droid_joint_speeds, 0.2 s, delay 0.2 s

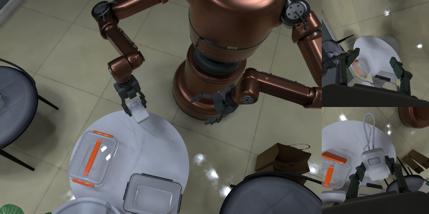R joints 47 64 -30 118 77 -88 1, 619 -267 221, 10 24 -97, -80 60 7, 67. L joints 65 59 -57 135 69 -63 63, 539 20 252, 12 -54 -84, 42 79 -45, 107. Torso joints 183. Camera 1071 22 1293, -42 -15 -90, -37 93 1

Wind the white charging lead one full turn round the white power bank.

[0.40, -0.08, 0.15, 0.20, 0.50, -0.22, 0.24, 0.60, -0.36, 0.21, 0.06, -0.13, 0.46, 0.72, -1.17, 0.28, 0.000]
